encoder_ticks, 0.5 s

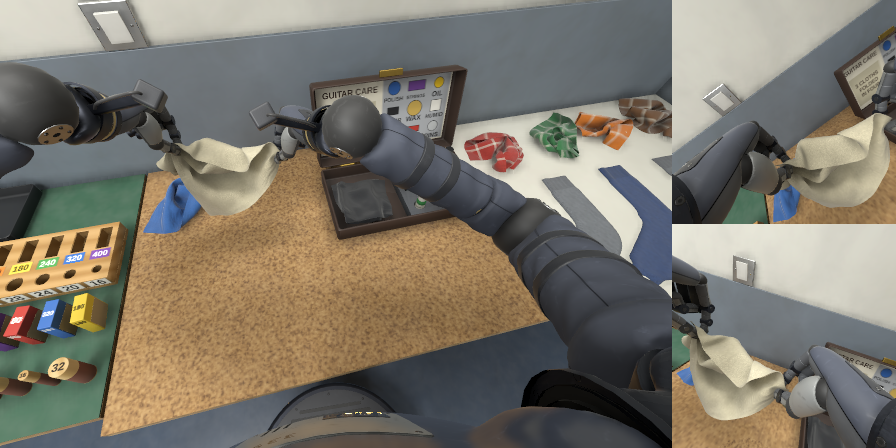R joints 55 22 -54 114 28 -78 70, 549 36 256, 16 44 -89, 97 9 22, 0, tips 16 40 123, 17 54 124, 7 45 63, -10 43 56, -22 42 51. L joints 73 58 -63 121 51 -75 61, 554 206 291, 18 -12 -98, -98 2 -18, 0, tips 15 -42 122, 17 -55 124, 7 -45 62, -10 -43 56, -22 -42 51. Torso joints 746. Base. Head -8 55. Camera 122 -10 627, 57 -8 -82, -14 -99 0
2668,2294,1429,3346,2366,1162,2842,0,16,40,123,17,54,124,7,45,63,-10,43,56,-22,42,51,2873,2713,1337,3427,2632,1199,2739,0,15,-42,122,17,-55,124,7,-45,62,-10,-43,56,-22,-42,51,746,0,0,2048,1957,2672

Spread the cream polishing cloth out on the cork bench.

2823,2230,1360,3354,2328,975,2795,0,19,69,109,22,25,108,6,45,63,-10,43,56,-21,41,51,2761,2815,1354,3360,2812,1487,2549,0,19,-68,109,22,-29,110,7,-45,62,-10,-43,56,-21,-42,51,746,0,0,2048,1955,2672
